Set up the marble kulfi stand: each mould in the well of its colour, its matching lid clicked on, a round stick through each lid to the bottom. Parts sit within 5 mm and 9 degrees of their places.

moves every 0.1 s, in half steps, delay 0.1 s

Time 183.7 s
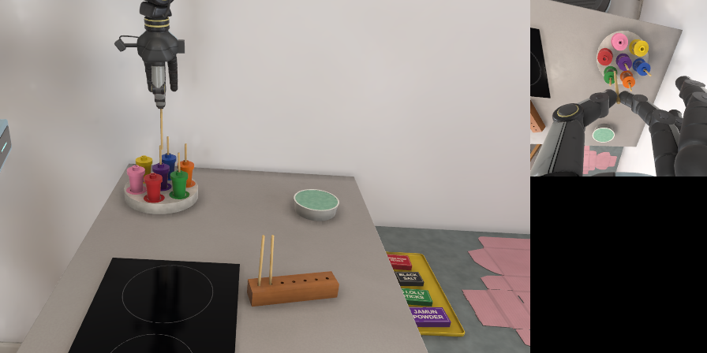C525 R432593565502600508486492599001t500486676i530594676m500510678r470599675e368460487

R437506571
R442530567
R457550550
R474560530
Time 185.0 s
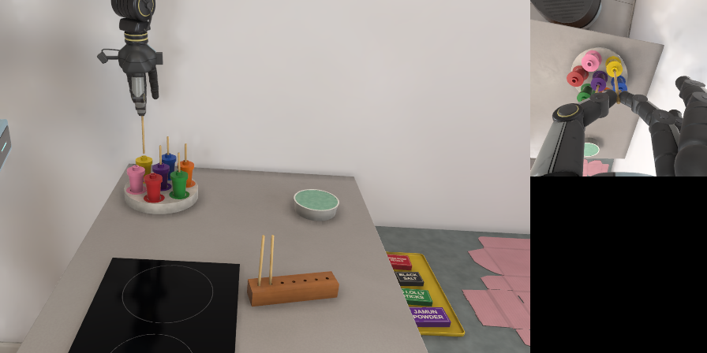C525 R418608580502600508486492599001t500486676i530594676m500510678r470599675e375464498

R498520501
R497532499
R500546500
R502562499
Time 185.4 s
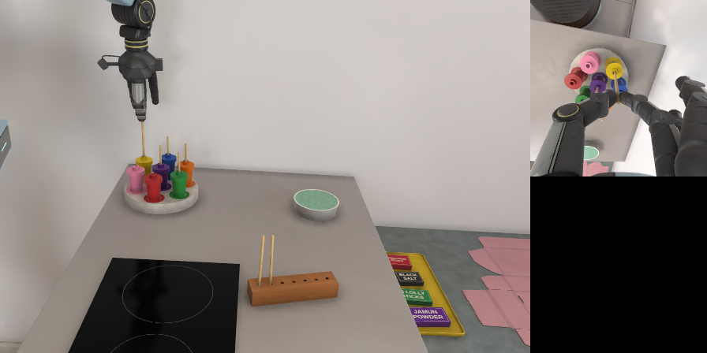C525 R418614580502600508486492599001t500486676i530594676m500510678r470599675e379467501

R502570499
R499566498
R497554499
R499538498
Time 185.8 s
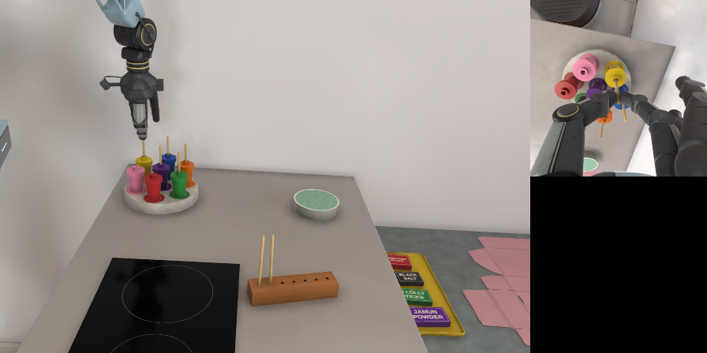C525 R418628580501600508486492599001t500486676i530594676m500510678r470599675e386472508

R500524500
R500510500
hold
hold
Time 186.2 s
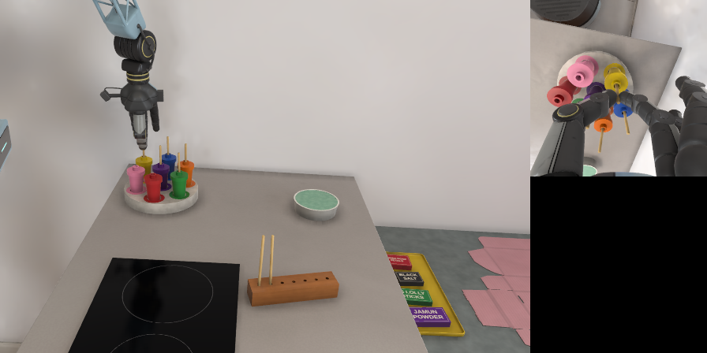C525 R418633580502600508486492599001t500486676i530594676m500510678r470599675e388473510

R500500500
Rt500506497m500492497r500499500
Rt500502499m500497499
R500498500t500499500m500501500r500501500
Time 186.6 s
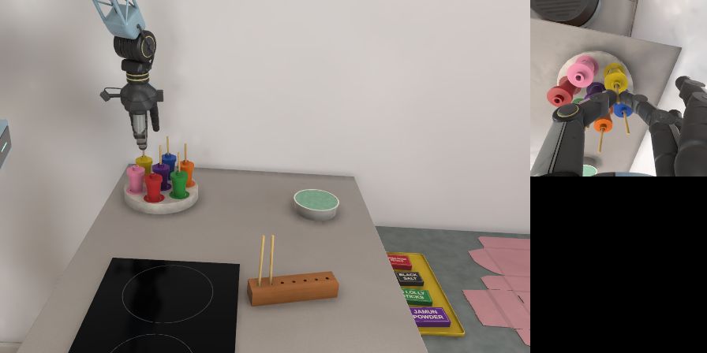C525 R418633580502600508486492599001t500486675i530594676m500510678r470598675e388473510

Rr500501500
Rt500499500
Rt500499500m500500499
R499498498t500496500m500503500
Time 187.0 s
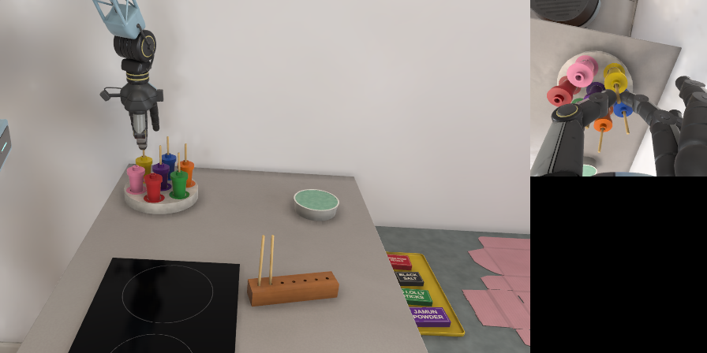C525 R418633581502600508486492599004t500484676i530594676m500512678r470599675e388473510

R499496498t500492500i500510495m500508500r500508495
R500490500t500490500i500517491m500511500r500514491
R500476500t500493500i500517491r500519487
R503462497i500516489m500505500r500516489
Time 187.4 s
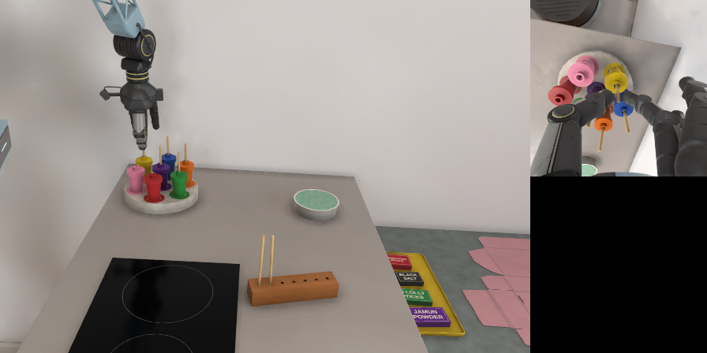C525 R418631580502600508486492599019t500477676i530606671m500520678r470608670e386472508

R516456478i500514489r500513490
R535458457i500512491
R553470437r500504496
R563484423499500503500
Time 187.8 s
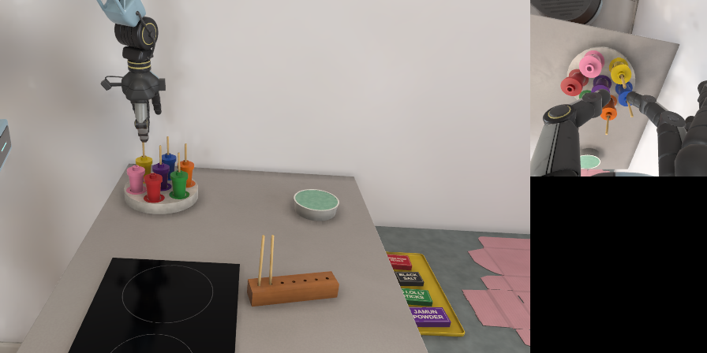C525 R423622574502600509486492599025t500475676i530623658m500523678r470623659e384468499

R568494417
R569500415r500501499
R567502415i500501499
R567502415i500501499
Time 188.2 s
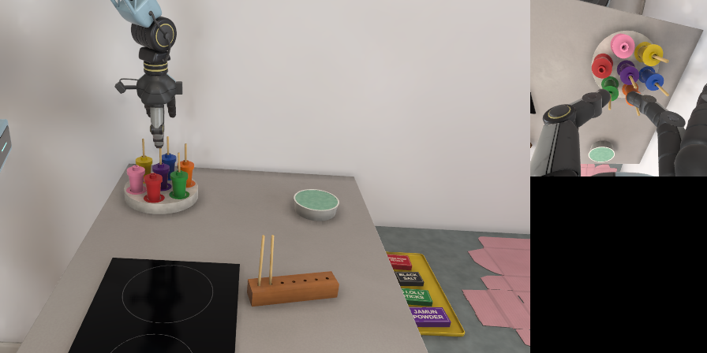C525 R438621556501600508486492599025t500475676i530624658m500523678r470624657e387467489

R567502415
R567502415
R568500417500500500500
R568500417
